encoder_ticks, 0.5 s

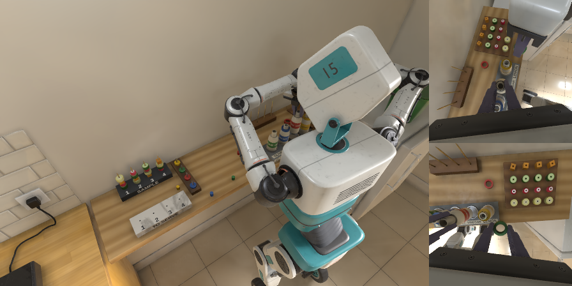R joints 136 64 -116 113 -67 97 -128, 384 -312 147, 1 0 -100, -10 -99 0, 39. L joints 111 -3 -85 85 -79 75 -152, 403 -177 159, 17 -33 -93, -89 -46 0, 22. Torso joints 359. Base. Camera -282 566 921, 65 -28 -71, -43 -90 -4
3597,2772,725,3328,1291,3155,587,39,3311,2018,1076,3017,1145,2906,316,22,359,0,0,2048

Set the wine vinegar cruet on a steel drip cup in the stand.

3597,2773,725,3328,1291,3155,587,29,3290,2015,1056,3033,1121,2881,327,0,360,0,0,2048
